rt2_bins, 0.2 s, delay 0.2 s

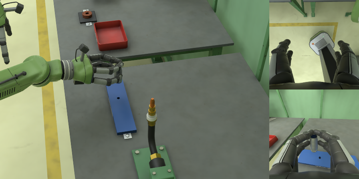R 595 -359 120, 86 -46 -23, -47 -88 0, 0, tips 18 -7 147, 18 6 147, -18 18 146, -18 -20 147. L 381 -74 186, 1 -3 -100, -64 -77 2, 126, tips 18 74 147, 18 -74 147, -18 -74 147, -18 74 147. Base. Camera -165 -1101 979, 56 49 -67, 66 -75 0

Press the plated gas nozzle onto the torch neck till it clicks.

0 116 105 156 127 127 117 254 128 128 128 128 128 128 128 128 128 128 128 128 128 128 128 128 128 128 0 128 128 128 128 128 128 128 128 128 128 128 128 128 128 128
